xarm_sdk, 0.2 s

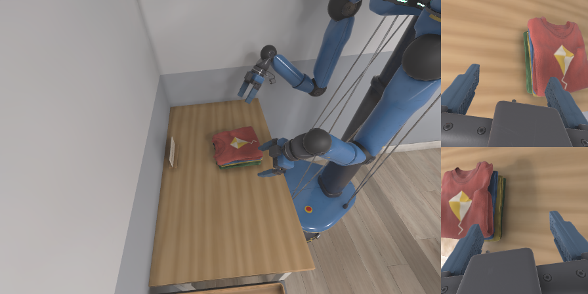R 464 -188 191, 55 34 -76, 19 -94 -28, 94. L 471 215 194, 55 -35 -76, -21 -94 28, 94. Base. Camera 636 656 815, -2 -65 -76, -99 11 -6
right.set_servo_cartesian([463.7, -188.2, 190.8, -160.0, -35.6, -0.6])
right.set_gripper_position(850)
left.set_servo_cartesian([470.6, 215.0, 193.6, 160.1, -36.1, -0.6])
left.set_gripper_position(850)
base.move(0.0, 0.0, 0.0)

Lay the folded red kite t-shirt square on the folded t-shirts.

finish()
